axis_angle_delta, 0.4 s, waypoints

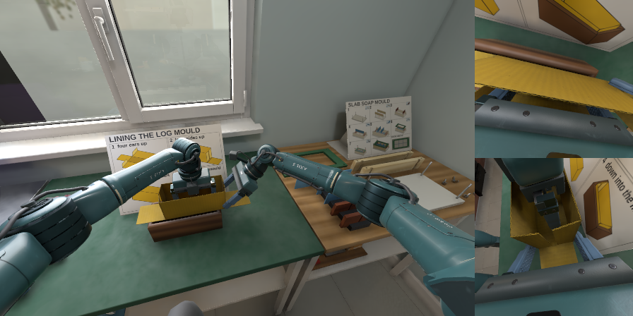R 551 -83 929, 2 71 -71, 100 -2 0, 77. L 560 15 917, 0 0 -100, 0 -100 0, 109. Base. Camera 114 -21 1412, 78 -19 -59, -24 -97 0

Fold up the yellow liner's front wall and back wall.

right position: 0.0 0.5 0.0; rotation: 0.70 -0.43 0.57 0.2; gripper: 7.1
left position: 0.0 -0.1 0.2; rotation: 0.99 0.12 -0.01 0.7; gripper: 11.0
base: 0.0 0.0 0.0
